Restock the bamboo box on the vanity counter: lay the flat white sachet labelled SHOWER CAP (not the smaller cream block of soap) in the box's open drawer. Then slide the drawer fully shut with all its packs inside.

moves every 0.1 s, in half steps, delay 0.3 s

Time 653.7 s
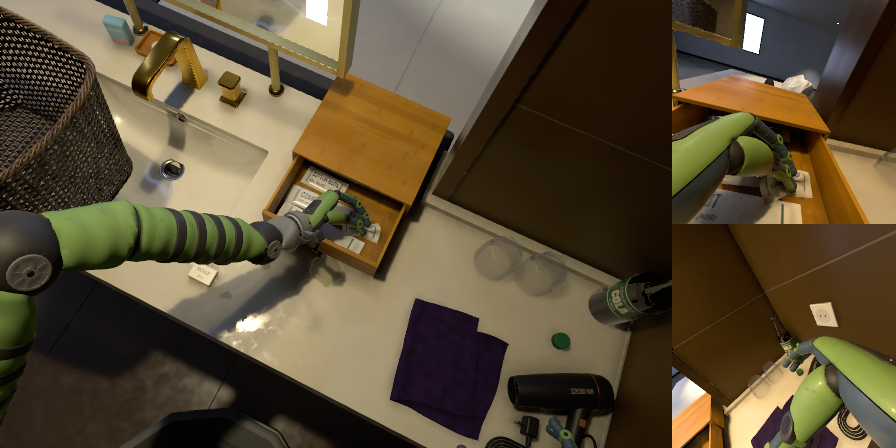C568 R572673236482553583598502520118t515472641i523610644m506610644e513590121 L529730337574567492482509402002t515468646i523453644m506450644e417634288

L496490500
L495474495
L491456489500498500500
L483434472500488500500
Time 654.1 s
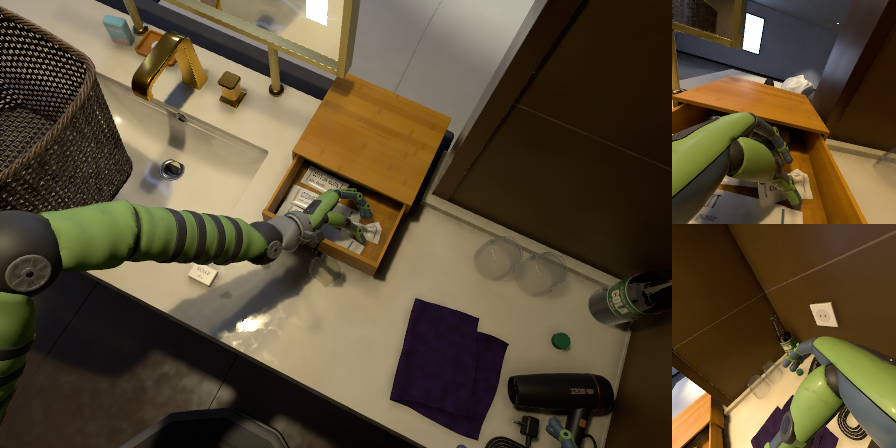C568 R572673236482553583598502520118t515472641i523610644m506610644e513590121 L529729336574567493482509402043t515488646i523431644m506429644e417634288

L471422454498476500500
L459424441500466498500
L447436437500458498500
L439458440500452498500e525418408
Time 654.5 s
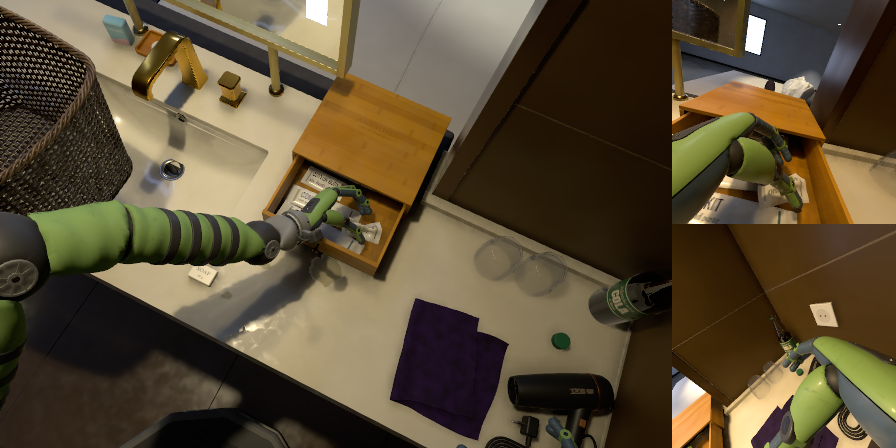C568 R572673236482553583598502520118t515472641i523610644m506610644e513590121 L528723335574567494485509402046t515489646i523429644m506428644e416629286

L436474444500450500500
L434488448500450500500
L434494449500450500500
L433498451500450500500
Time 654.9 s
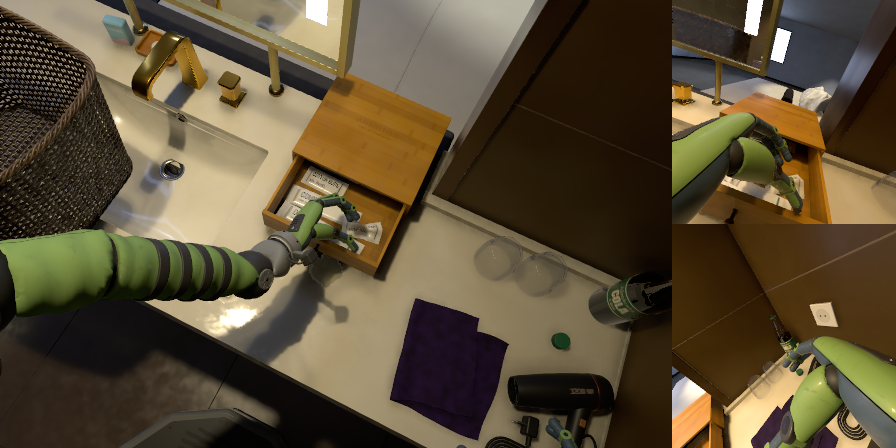C568 R572673236482553583598502520118t515472641i523610644m506610644e513590121 L521714327575566510506508401046t515489646i523429644m506428644e418615273

L435500452500450500500
L437506454500450500500
L441514458502450500500
L453538470502452500500
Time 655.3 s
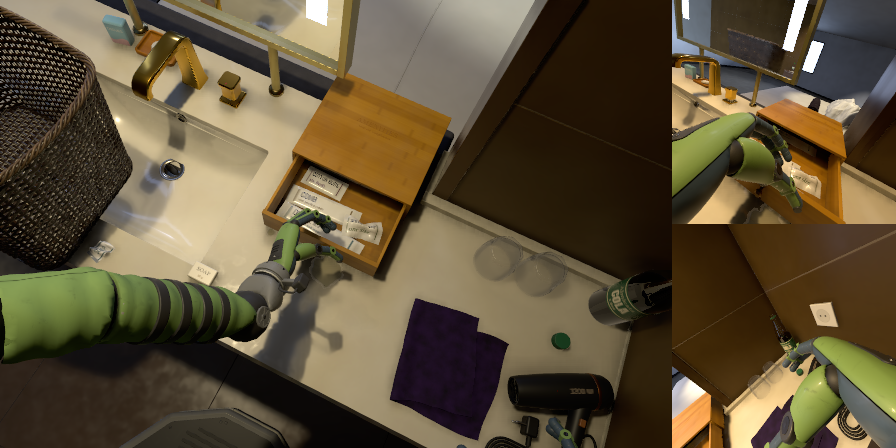C568 R572674236482553583598502520118t515472641i523610644m506610644e513590121 L512713320571565528531508405046t515489646i523429644m506428644e422608263

L470562482502458500500
L484576496500468500500
L496574503500478500500
L498552504500486500500
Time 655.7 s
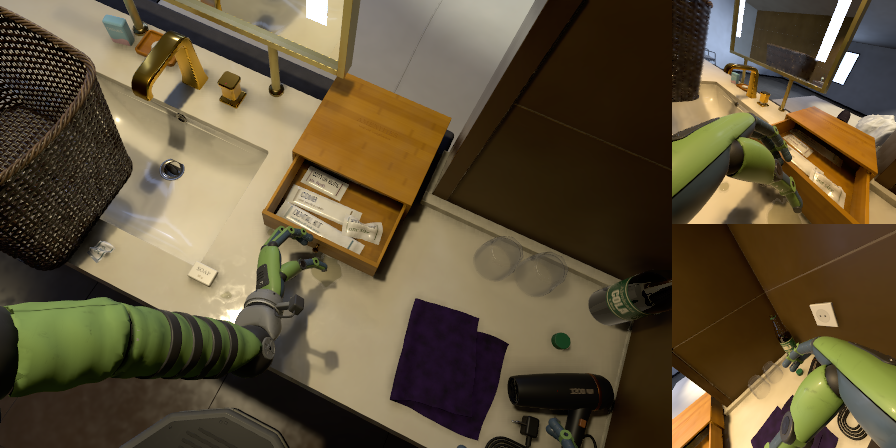C568 R572673236482553583598502520118t515472641i523610644m506610644e513590121 L503715315562564545553508416046t515489646i523429644m506428644e427606257

hold
hold
L498502500
hold
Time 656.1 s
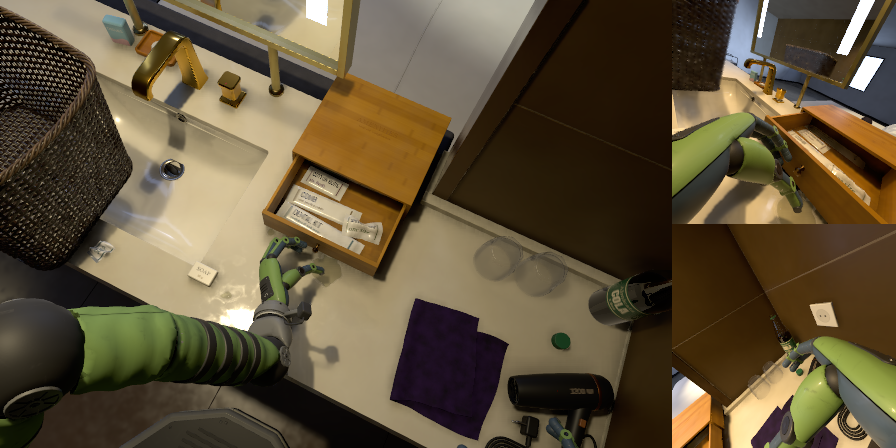C568 R572674236482553583598502520118t515472641i523610644m506610644e513590121 L502726316555565553563508423046t515489646i523429644m506428644e436614258

hold
L504500515
L512500532
L524500553
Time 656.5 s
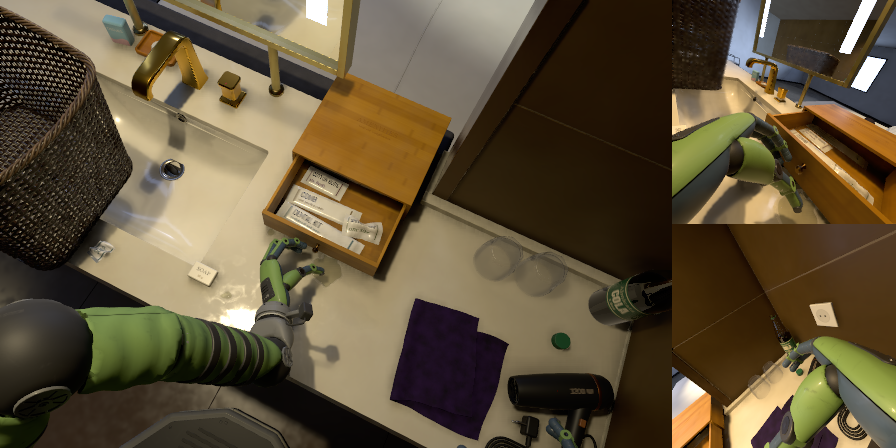C568 R572673236482553583598502520118t515472641i523610644m506610644e513590121 L502727316555565553564508424046t515489646i523429644m506428644e438615259

L532498570
L540498584
L545498592i500499500
L546498598
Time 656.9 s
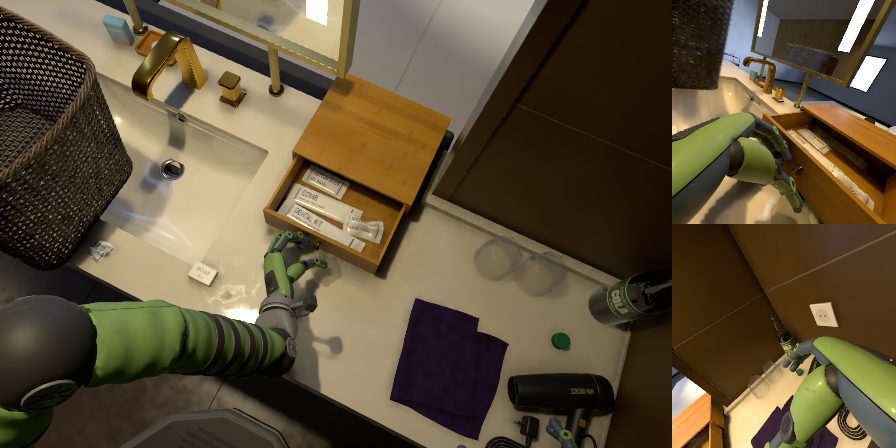C568 R572673236482553583598502520118t515472641i523610644m506610644e513590121 L504727321555565553564508424046t515489646i523429644m506428644e438617260

L546498600502502498500
L544498598i500499500
L543496594
L537496579i500498500
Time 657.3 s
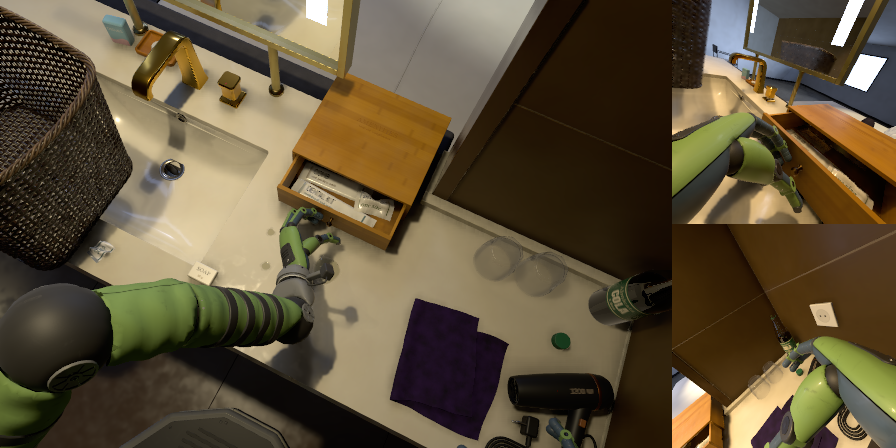C568 R572673236482553583598502520118t515472641i523610644m506610644e513590121 L511727335555565553564508424046t515489646i523429644m506428644e440622264

L528496564
L520498549500500500500
L516498536
L509498523
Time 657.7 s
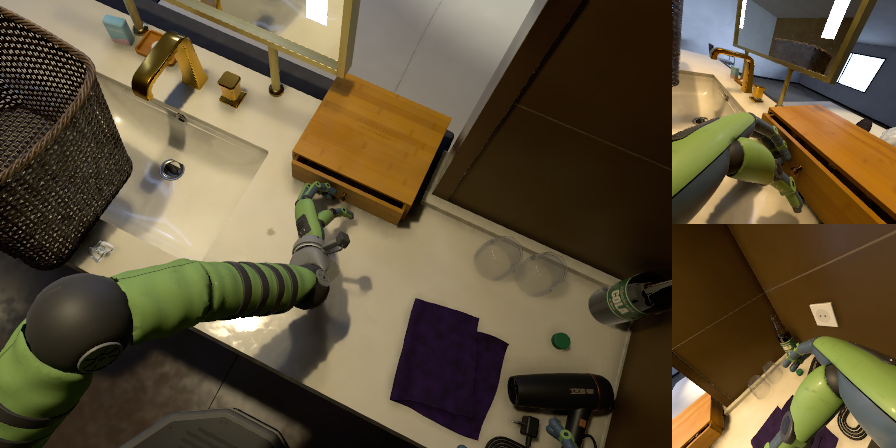C568 R572674236482553583598502520118t515472641i523610644m506610644e513590121 L518727348555564553564509423046t515489646i523429643m506428644e442629268

Li501496502
hold
hold
L500498504i502495502
